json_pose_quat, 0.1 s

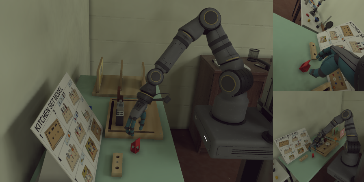R 445 90 77, -1 0 -100, 68 73 0, 40, tips 13 13 104, 18 65 105, 4 66 105. Base. Camera 502 931 621, -5 -91 -41, -100 3 6
{"arm": {"position": [0.445, 0.090, 0.077], "rotation": [0.004, -0.367, -0.930, 0.001], "gripper": 0.040, "thumb": [0.013, 0.013, 0.104], "index": [0.018, 0.065, 0.105], "middle": [0.004, 0.066, 0.105]}, "base": [0.000, 0.000, 0.000]}

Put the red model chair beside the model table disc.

{"arm": {"position": [0.447, 0.095, 0.063], "rotation": [0.000, -0.363, -0.932, -0.001], "thumb": [0.012, 0.013, 0.105], "index": [0.018, 0.066, 0.105], "middle": [0.004, 0.065, 0.105]}}
